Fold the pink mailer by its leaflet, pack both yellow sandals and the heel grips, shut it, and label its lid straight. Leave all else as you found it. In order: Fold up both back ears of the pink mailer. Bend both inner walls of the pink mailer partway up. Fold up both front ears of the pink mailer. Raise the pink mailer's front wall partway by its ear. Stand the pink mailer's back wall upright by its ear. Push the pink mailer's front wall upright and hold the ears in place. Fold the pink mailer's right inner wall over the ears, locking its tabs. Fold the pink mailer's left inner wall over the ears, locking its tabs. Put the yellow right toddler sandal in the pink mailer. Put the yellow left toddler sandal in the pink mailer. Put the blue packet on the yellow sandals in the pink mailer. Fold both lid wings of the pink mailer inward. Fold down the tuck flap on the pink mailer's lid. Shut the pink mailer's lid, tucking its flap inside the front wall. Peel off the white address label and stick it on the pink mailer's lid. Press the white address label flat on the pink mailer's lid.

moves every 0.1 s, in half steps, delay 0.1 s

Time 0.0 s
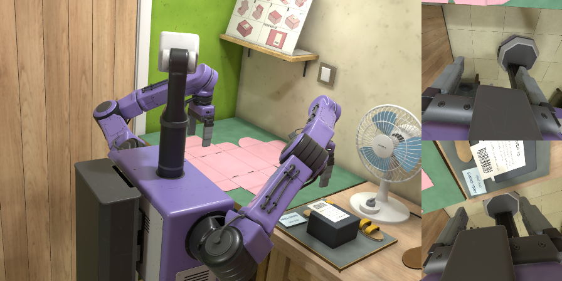C523 R594664595500600500551500414094e565612516 L505662646500600500551500414094e431646641

hold
R500494500 L500494500
R500484500e500484500 L500484500e500484500
R500466500e500466500 L500466500e500466500
R500450498e500452500 L500450498e500452500
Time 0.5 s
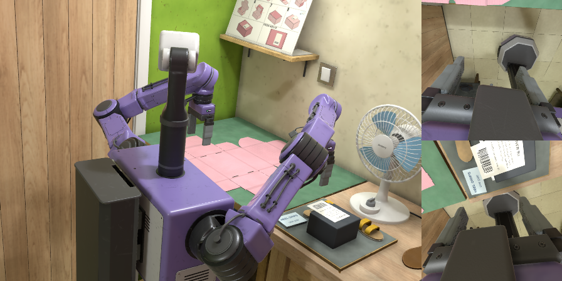C523 R594662595500600500551500414094e565612516 L506660646500600500551500414094e431645641

R500438498e498450502 L498438498e502446500
R500442498e498450502 L498442498e502448500
R500448500e500452500 L500448500e500450500
R500454500e500452500 L500452500e500452500
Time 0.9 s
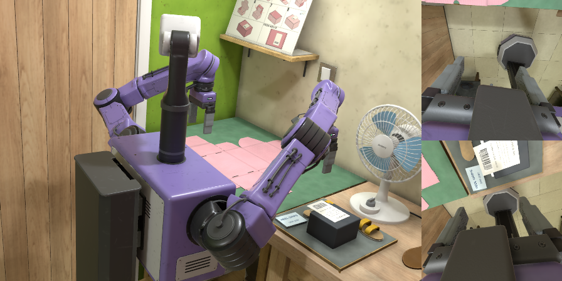C523 R594650594500600500551500414094e565600516 L505648646500600500551500414094e432633641

R500454500e500452500 L500452500e500452500
R500454500e500452500 L500454500e500454500
R498454500e500452500 L500456500e498454500
R498462500e502452498 L500464500e496458499
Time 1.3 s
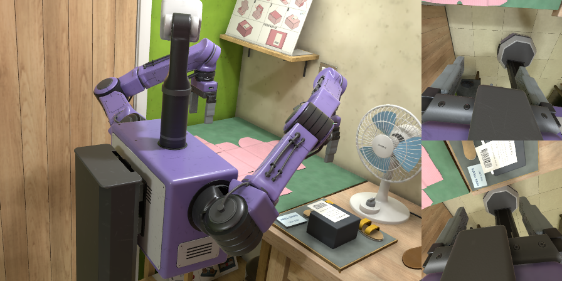C523 R594642594500600500551500414094e565591516 L505640646500600500551500414094e432624641

R500478500e502466498 L500476500e496470499
hold
hold
hold
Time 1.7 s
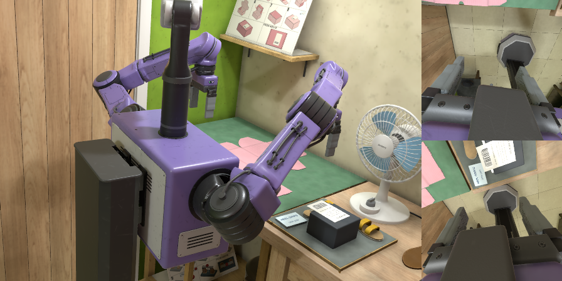C523 R594639595500600500551500414094e565587516 L505637646500600500551500414094e431621641

hold
hold
hold
L503496495
L513486487498504500500
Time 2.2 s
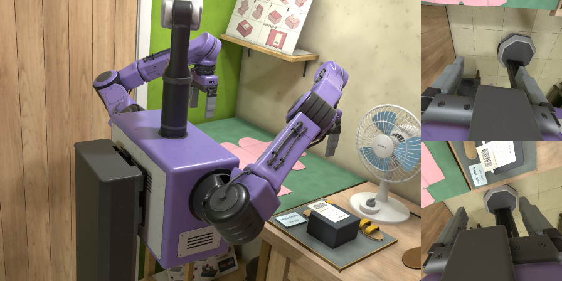C523 R594639595500600500551500414094e565587516 L505637646500600500551500414094e431620641

L531470472496508499500
L548450451494510499500
L563432432494512499500e553414502
L568422417494512499500e555398492
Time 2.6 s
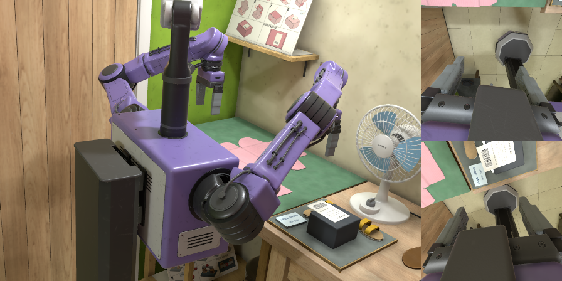C523 R594639595500600500551500414094e565587516 L512630640500600497547497412094e435615642

L568416409494512499500e554386477
L562420405495508497500e551390466
L557428412e544400459
L546440424499502496500e534416458
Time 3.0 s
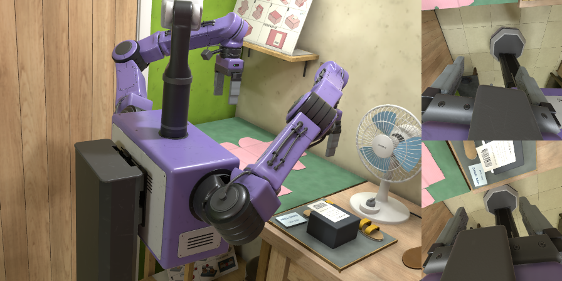C523 R594639594500600500551500414094e565587516 L526614622501600494541494409094e448590637

L534456442499502496500e524438465
L521474464e512464476
hold
hold
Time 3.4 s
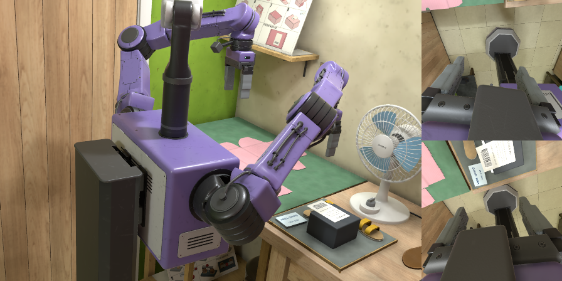C523 R594639594500600500551500414094e565587516 L530608614502600494540494409094e451582632

hold
L500500500
hold
hold
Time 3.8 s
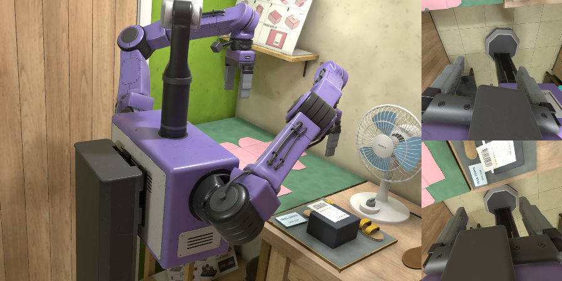C523 R594639595500600500551500414094e565587516 L530608614503600494540493409094e451581631

hold
B500500502
B500500508
B500500516
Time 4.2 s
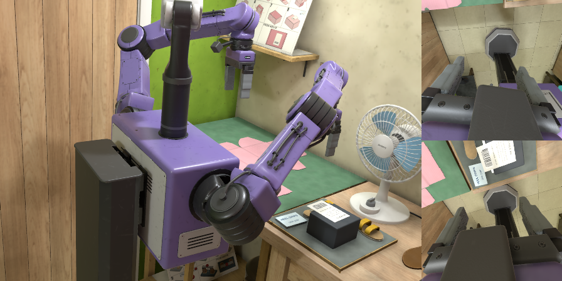C523 R593639595500600500552500414094e565587516 L530608614503600494541493409094e450581631

B500500525
L498498502 B500500532
B500500540
R498500502 L498500502 B500500546
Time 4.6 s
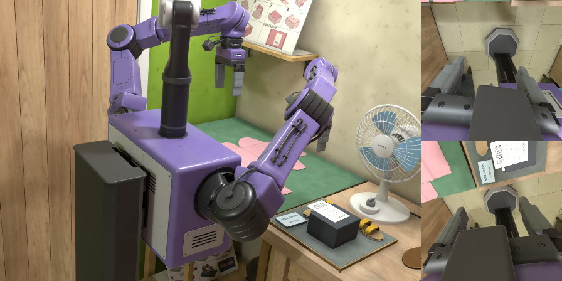C523 R587639604500600500558500419094e565587522 L522608618503600494547493412094e443581629

R498500502 B500500553
L498500500 B500500559
B500500565
R498498500 B500500569
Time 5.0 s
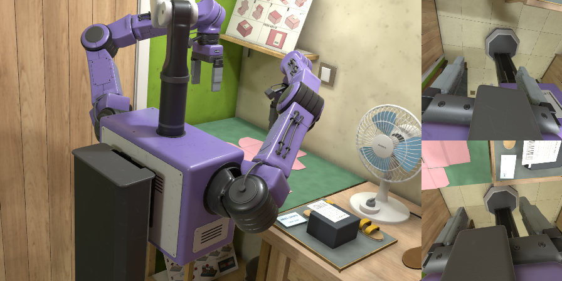C523 R567639623500600500573500431094e561587539 L501608624504600495563493423094e420581620

R498498500 B500500573
R498498500 L498500500500498500500 B500500577
B500500580
B500500582
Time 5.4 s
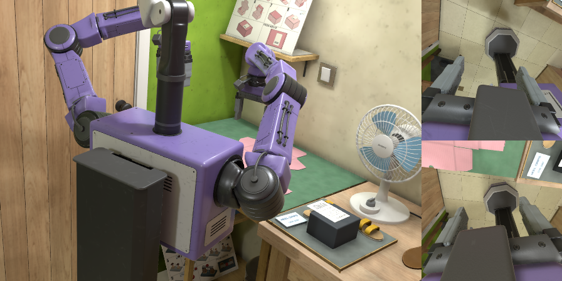C523 R539639641500600500586500450094e553588558 L475608627505600496580493440094e397581603

L498498498 B500500583
B500500584
B500500584
B500500583
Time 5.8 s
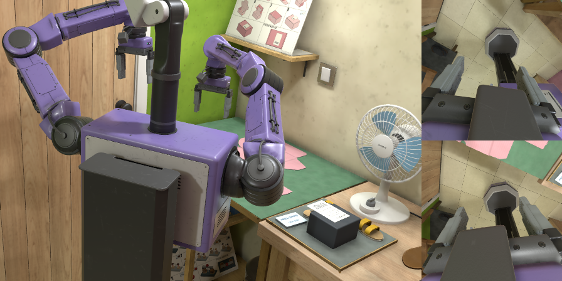C523 R505639652500600500596500473094e539588575 L446608622506600497592493462094e377581580

B500500581
B500500578
B500500575
B500500571
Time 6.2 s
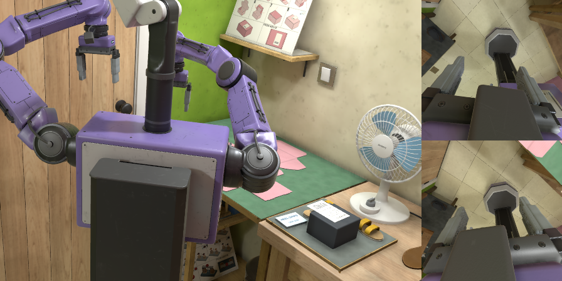C523 R472639654500600500600500496094e523588587 L422608611507600499599493485094e364581554

B500500566
B500500560
L502500500 B500500555
B500500549
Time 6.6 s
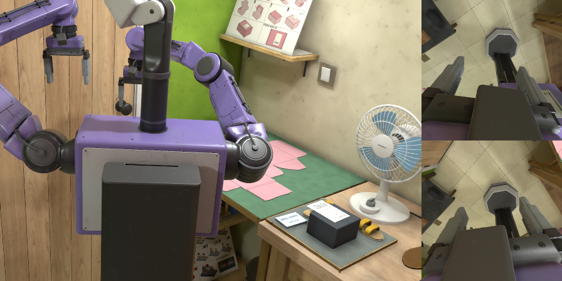C523 R449639651500600500599500513094e511588593 L406608600507600500600493501094e359581537

B500500541
R502500500 B500500534
R504500501 B500500526
L503500503 B500500519
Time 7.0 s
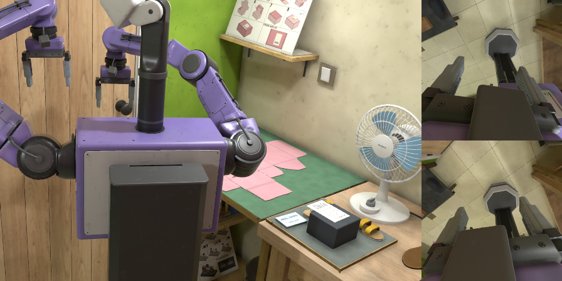C523 R431639646500600500597500525094e499587597 L395608591507600501599493514094e357581520

L503500503500502500500 B500500510
R504500501 B502500504
B509500500
L502500502 B519500499
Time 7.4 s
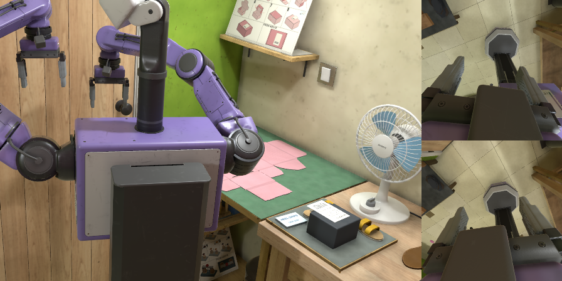C523 R429638646500600500596500527094e498587599 L394608590507600501599493515094e356581519

B531500499
B542500500
B551500500
B557500500
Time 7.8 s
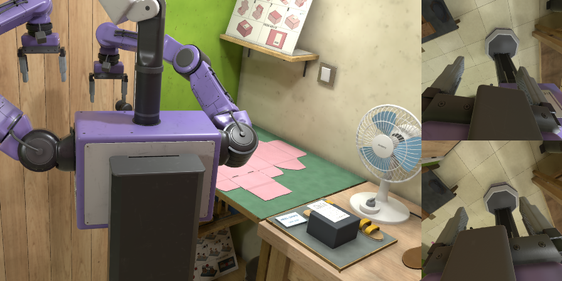C523 R424639663500600500596500527094e493587615 L389608607507600501599493515094e352581535

B562500501
B565500501
B566500501
B564500500
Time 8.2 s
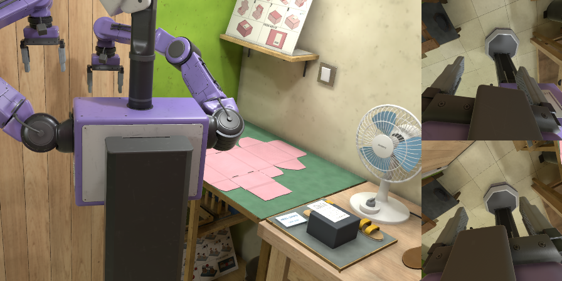C523 R418639686500600500596500527094e488587635 L383608630507600501599493515094e346581555

R500500502 B560500500
B554500500
B547500500
B537500500
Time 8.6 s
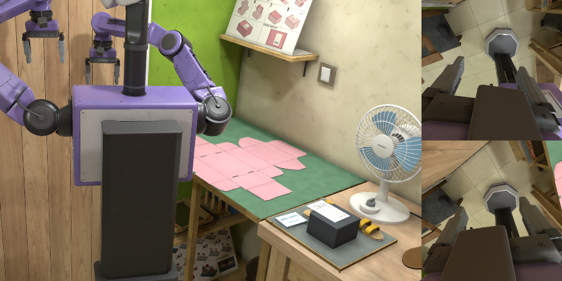C523 R410639713500600500596500527094e479587665 L375608657507600501599493515094e338581585

B526500500
B515500500
B505500499
B501500493
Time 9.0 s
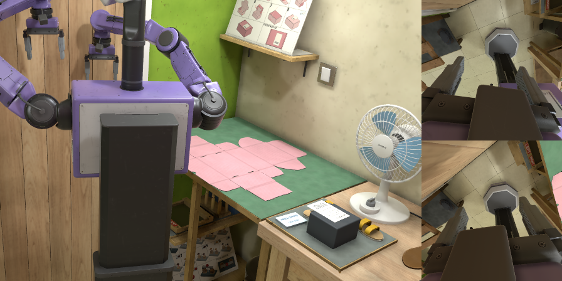C523 R408639721500600500596500527094e477587672 L373608665507600501599493515094e336581592

B501500483
B502500472
B503500462
R505504507 L504500509 B505500453
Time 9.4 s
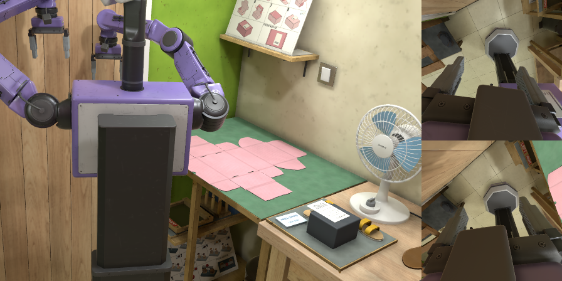C523 R418639724500600500598500520094e483587671 L379608670507600501599493508094e336581602

B506500446
B506500439
R502498498 B507500433
R502498498 L502500498 B508500428
